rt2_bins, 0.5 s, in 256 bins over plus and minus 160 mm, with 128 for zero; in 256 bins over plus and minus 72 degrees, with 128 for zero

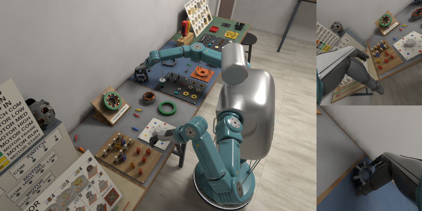R 762 -210 14, 0 0 -100, 100 -7 0, 60, tips 15 -5 125, 15 97 126, 6 44 69. L 344 451 251, 0 0 -100, -100 0 0, 96, tips 15 12 123, 21 -106 124, 4 -106 125. Base. Camera 186 977 1062, 24 -66 -71, -94 -35 0

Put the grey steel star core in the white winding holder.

0 126 127 172 128 128 128 135 128 128 128 128 128 128 128 128 125 128 128 128 128 128 128 0 128 128 128 128 128 128 128 128 128 128 128 128
